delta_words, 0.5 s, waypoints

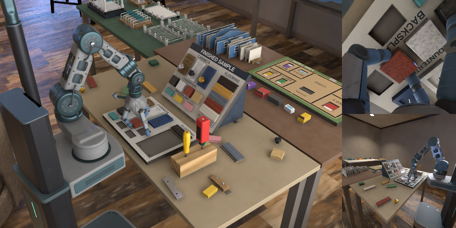R -180 1099 1488, -4 100 6, 83 0 56, 46, tips 0 -32 157, 107 0 151, 0 33 157, -107 0 151. Base. Camera 1137, -1 58 82, 100 1 0

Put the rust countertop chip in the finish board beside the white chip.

R right 0 open 6t500497500i501500500m500503500r500500500 B500500500
